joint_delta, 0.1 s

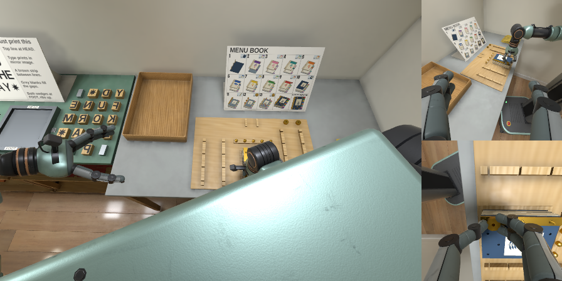R joints -32 0 123 0 -90 20, 242 -235 75, 0 0 -100, 94 -34 0, 13, tips 0 -15 144, 12 15 146, -12 16 146. L joints -2 37 122 96 -85 30, 381 145 355, 0 -87 -50, -100 0 0, 126, tips 0 75 145, 12 -74 147, -12 -74 147. Torso joints 875. Base. Camera 110 -22 816, 41 -17 -90, -37 -93 0

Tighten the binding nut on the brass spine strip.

R502496500495498798487t500520490i500485494m500483493 Lt500500500 B500500500
